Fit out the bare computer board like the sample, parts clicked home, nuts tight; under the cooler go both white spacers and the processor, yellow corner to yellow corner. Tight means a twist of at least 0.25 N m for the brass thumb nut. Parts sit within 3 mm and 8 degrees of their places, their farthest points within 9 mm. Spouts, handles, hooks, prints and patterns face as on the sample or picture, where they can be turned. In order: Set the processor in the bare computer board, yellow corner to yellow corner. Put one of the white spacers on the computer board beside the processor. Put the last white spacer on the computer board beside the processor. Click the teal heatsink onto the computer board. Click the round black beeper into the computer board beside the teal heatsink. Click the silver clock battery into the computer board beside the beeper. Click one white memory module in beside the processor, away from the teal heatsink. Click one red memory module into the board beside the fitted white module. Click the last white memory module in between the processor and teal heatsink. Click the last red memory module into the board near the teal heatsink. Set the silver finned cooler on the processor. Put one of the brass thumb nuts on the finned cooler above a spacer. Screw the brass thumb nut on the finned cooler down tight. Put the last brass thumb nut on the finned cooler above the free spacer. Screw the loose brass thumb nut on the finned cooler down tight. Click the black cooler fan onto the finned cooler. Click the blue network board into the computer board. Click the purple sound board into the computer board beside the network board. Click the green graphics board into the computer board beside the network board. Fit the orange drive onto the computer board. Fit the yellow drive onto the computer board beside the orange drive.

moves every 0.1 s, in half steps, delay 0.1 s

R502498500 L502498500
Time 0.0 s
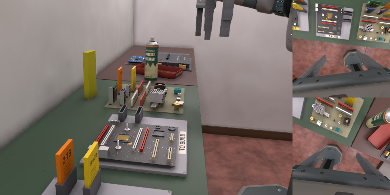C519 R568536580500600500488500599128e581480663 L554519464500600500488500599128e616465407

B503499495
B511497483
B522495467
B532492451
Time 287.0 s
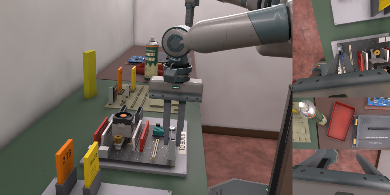C519 R563536660500600500527500596128e622483719 L522587417500600500401500514019e602499398

L504488502
L504476500
L504458502
L501440503
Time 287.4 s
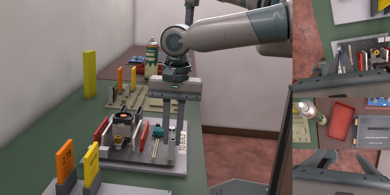C519 R563536660500600500527500596128e622483719 L522586417501600500401501514019e602499398

L498438517
L492450537
L484470566
L477486592
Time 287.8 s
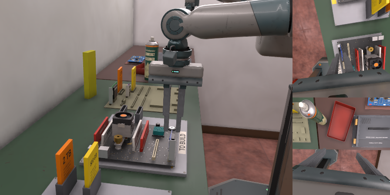C519 R563536660500600500527500596128e622483719 L521576420500600500401500514019e601498398

L471494613
L469498626
L469498630
L468498632501500503503
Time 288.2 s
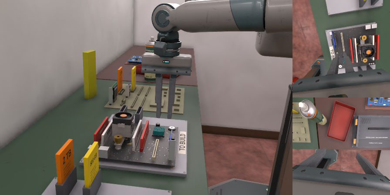C519 R563536660500600500527500596128e622483719 L515575439501600499401501514019e589498402

L468496632
L467496634e400498545
Re500498500 L467498634e396494554
L467498634
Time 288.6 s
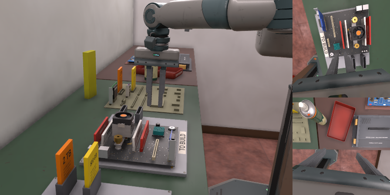C519 R563536660500600500527500596128e622482719 L510575459500600499401500514022e577499407

L466498631
L466496631
L466498631
L468498632
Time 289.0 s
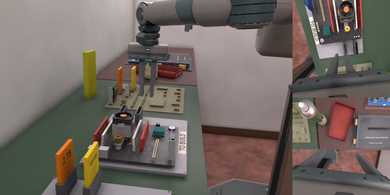C519 R563536660500600500527500596128e622482719 L503575485500600499401500514022e555498421

L468498632
L467498634502500501503e408496599
L467498634
L466498631
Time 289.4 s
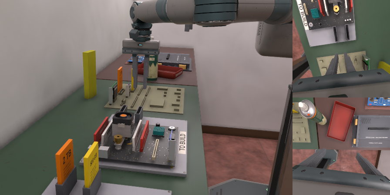C519 R563536660500600500527500596128e622482719 L497575508500600500401500514025e539498438

L466498631
L468498632
L469498630
L469498626
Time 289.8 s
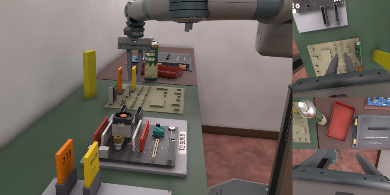C519 R563536660500600500527500596128e623482719 L491575531500600500401500514025e527499457

L473504610
L477514589
L485526560501500503500
L492532534e489512539
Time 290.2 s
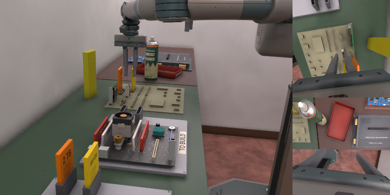C519 R563536660500600500527500596128e623482719 L486577549500600500401500514025e521500473

L498526512e494508520
L501514503e497504510
Le499508506
Re494502499
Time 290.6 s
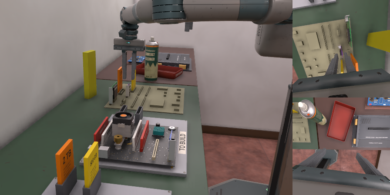C519 R563536660500600500527500596128e623482719 L485581552499600500401499514025e520501475

hold
hold
hold
hold
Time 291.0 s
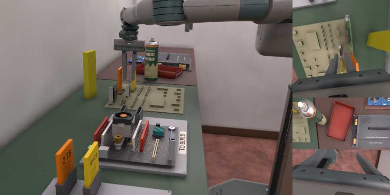C519 R563536660500600500527500596128e622483719 L485581552499600500401499514025e521502475

hold
hold
L502500496
hold
hold
L502498496
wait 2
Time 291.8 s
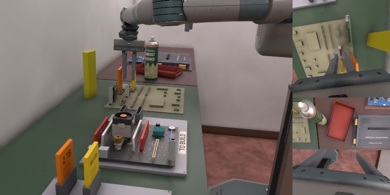C519 R563536660500600500527500596128e622483719 L485581552499600500401499514025e521503475

hold
L501508498e496500512
L501518498498500499500
L501534498
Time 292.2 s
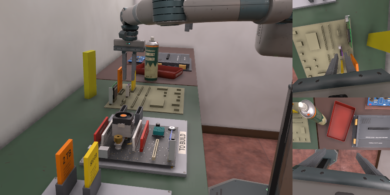C519 R563536660500600500527500596128e622483719 L485582552499600500401499514025e521502475

L502544501
L503546499
L503540499
L501530498
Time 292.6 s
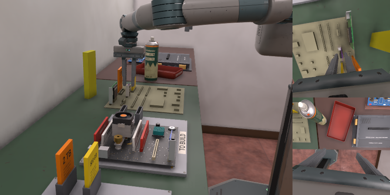C519 R563536660500600500527500596128e622482719 L485590552500600499401500514025e520506476

L503526499
hold
L503506499
L501500498
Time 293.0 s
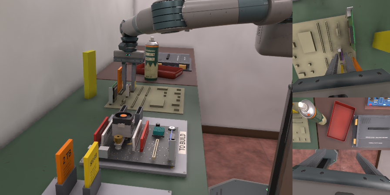C519 R563536660500600500527500596128e623482719 L485594552500600499401500514025e521508477

L501498498502500501475
hold
hold
L503498499500500500500
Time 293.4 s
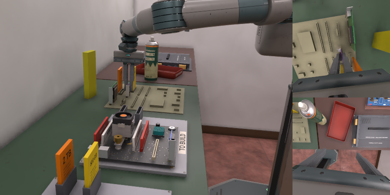C519 R563536660500600500527500596128e623482719 L485594552499600500401499514012e521508476

hold
hold
L501486498
L502472496
L504448493
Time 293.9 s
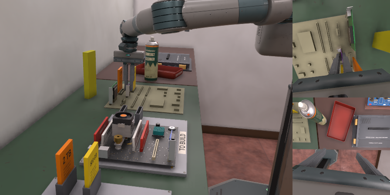C519 R563536660500600500527500596128e623482719 L485593552499600499401500514012e521507476

L508432484
L515432463
L523442438
L533464409
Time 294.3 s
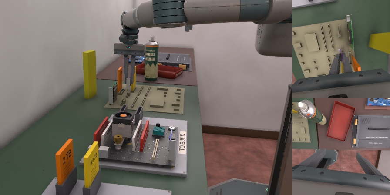C519 R563536660500600500527500596128e623482719 L486584549499600500401499514012e521503473

L541482390
L547494378
L549498374e556492392
L549498374
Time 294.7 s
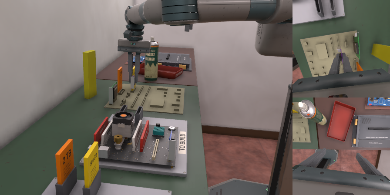C519 R563536660500600500527500596128e623483719 L493579530499600500401499514012e531500451

L547498374
L547498374
L547498374
L549498374
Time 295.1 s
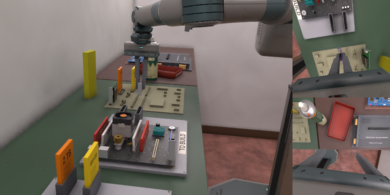C519 R563536660500600500527500596128e622483719 L500579511499600500401499514012e540500436

L549498374
L549500374
L549498374
L548498376
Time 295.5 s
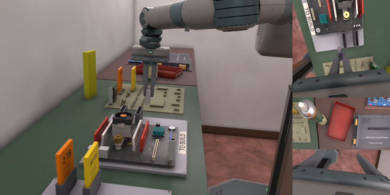C519 R563536660500600500527500596128e622483719 L509579486499600500401499514012e561500416

L548498376
L548498376
L546498375
L546498380
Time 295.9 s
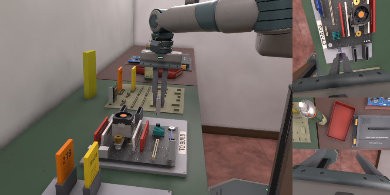C519 R563536660500600500527500596128e622483719 L516579465499600500401499514012e580499405

L543500385
L539508403
L530516423
L520526452
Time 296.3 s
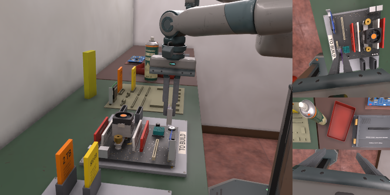C519 R563536660500600500527500596128e622483719 L523580446499600500401499514012e595498400

L510528476
L505520494
L503510499
hold
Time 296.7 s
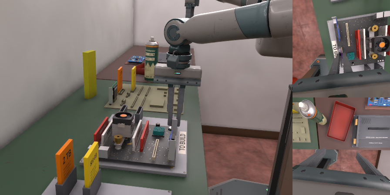C519 R563536660500600500527500596128e622483719 L525585441500600500401500514012e597498399

hold
hold
hold
hold
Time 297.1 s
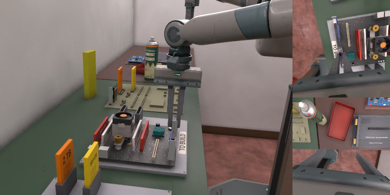C519 R563536660500600500527500596128e622483719 L525585441499600500401499514012e597498399

L500496504
hold
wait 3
L504500502
L504502502501500498500
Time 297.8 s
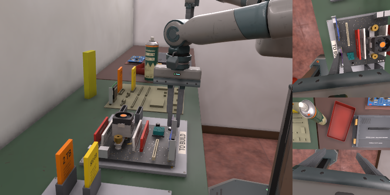C519 R563536660500600500527500596128e622483719 L525585441499600500401499514012e597498399

L504506502
L504508502
L504510502
L502512501
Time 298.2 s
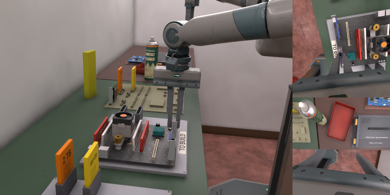C519 R563536660500600500527500596128e622483719 L525587442500600500401500514012e596499400

L502516501
L503520499
L504522502
L502522501
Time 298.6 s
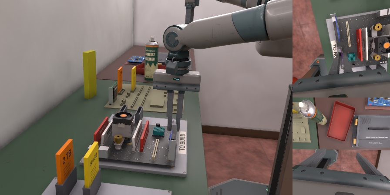C519 R563536660500600500527500596128e622483719 L525589441500600500401500514012e595499400

L502526501
L502530501
L502534501
L502536501
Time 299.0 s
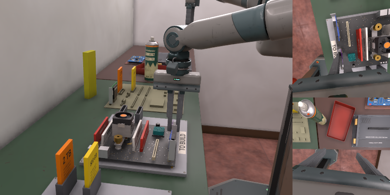C519 R564536660500600500527500596128e622483719 L525589442500600499401500514012e595499400

L502538501
hold
hold
L502528501
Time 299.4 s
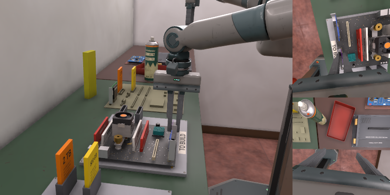C519 R564536660500600500527500596128e622483719 L525589441500600499401500514012e595499400

L504518502
L504506502
L504498502
L504496502
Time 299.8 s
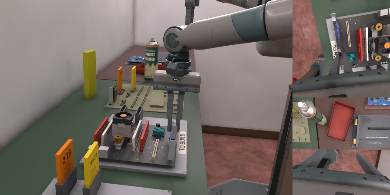C519 R563536660500600500527500596128e622483719 L525589441500600499401500514012e595499400

hold
hold
hold
hold
L501496503501500498510
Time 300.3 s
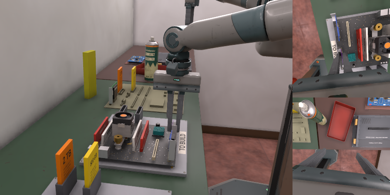C519 R563536660500600500527500596128e622483719 L525589441500600499401500514012e596499400

L501496503501500498507
hold
hold
hold
hold
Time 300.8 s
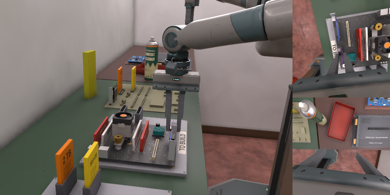C519 R563536660500600500527500596128e622483719 L525589442501600500401501514019e595499400

L503490499
L502480501
L502462501
Re497500501 L503444504e508504497
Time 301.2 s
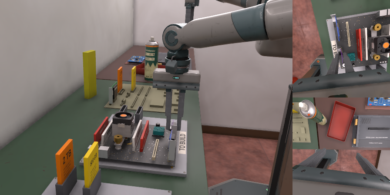C519 R563536660500600500527500596128e622483719 L525586442501600500401501514019e596498400

L498438512
L488446528
L472464551
L456482572
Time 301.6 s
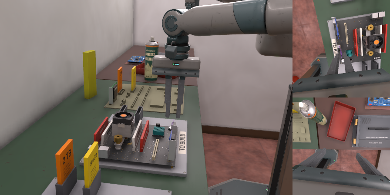C519 R563536660500600500527500596128e622483719 L523577445500600500401500514019e594499400

L443492592500500500503
L436496607
L435496613
L434494615
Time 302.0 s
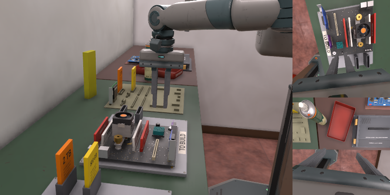C519 R563536660500600500527500596128e622483719 L512577462501600500401501514022e576498407

L434494615
L432494615
L432496615
L432496615
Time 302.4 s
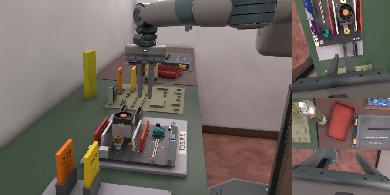C519 R563536660500600500527500596128e622483719 L500576482501600499401501514022e557498420

L432496614501500503503
L432494614
L432494614
L434496615e416496607
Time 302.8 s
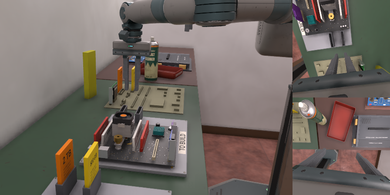C519 R563536660500600500527500596128e622483719 L489576499501600500401501514025e544499431

L434496615
L433494612
L438494603
L447496590
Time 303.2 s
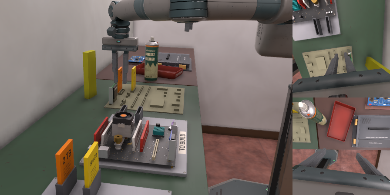C519 R563536660500600500527500596128e622483719 L477575519501600500401501514025e531498450

L461502568
L475508544
L487512520
L496508507
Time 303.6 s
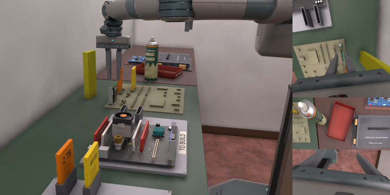C519 R563536660500600500527500596128e622483719 L470576530500600500401501514025e524499465

hold
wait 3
L501498498
L502498496
hold
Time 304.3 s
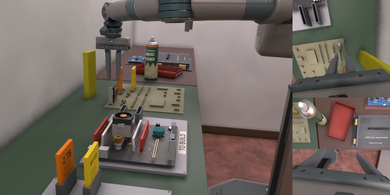C519 R563536660500600500527500596128e622483719 L470577531500600500401500514025e524499465

hold
hold
L503508499
L501520498
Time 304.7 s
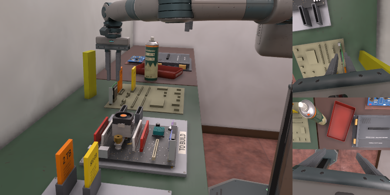C519 R563536660500600500527500596128e622483719 L470577530500600500401500514025e524500465

L501538498
L501548498
L504548497
L503540499
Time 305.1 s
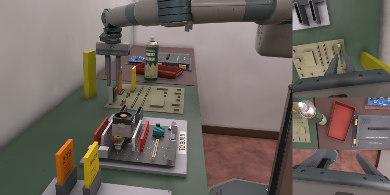C519 R563536660500600500527500596128e622483719 L470585530500600500401500514025e524503465

L503532499
L503526499
L503516499
hold
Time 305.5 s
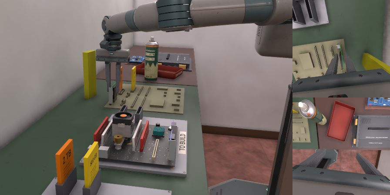C519 R563536660500600500527500596128e622483719 L470589530500600500401500514025e524506466

hold
L501500498501500498475
hold
L501498498
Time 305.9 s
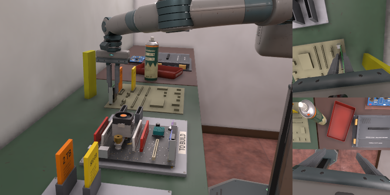C519 R563536660500600500527500596128e622483719 L470590530501600500401501514013e524506466

L503498499
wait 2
L503484499
L504468497
L504438493
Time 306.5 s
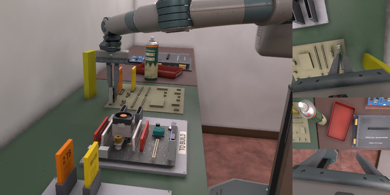C519 R563536660500600500527500596128e622483719 L470589530501600500401501514013e524505465

L507416486
L517402464
L527406435
L538426405500500500500e541458416
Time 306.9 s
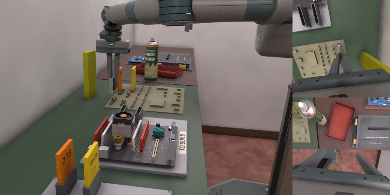C519 R563536660500600500527500596128e622483719 L471576527500600500401500514013e526499459

L546446384e553472401
L551466371e562482397
L553476367
L553482367
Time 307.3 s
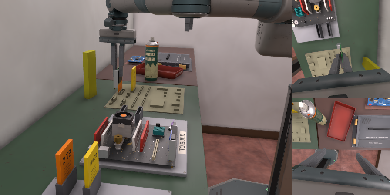C519 R563536660500600500527500596128e622483719 L479567507500600500401500514013e537494440

L553484367
L553488367
L555492366
L555496366
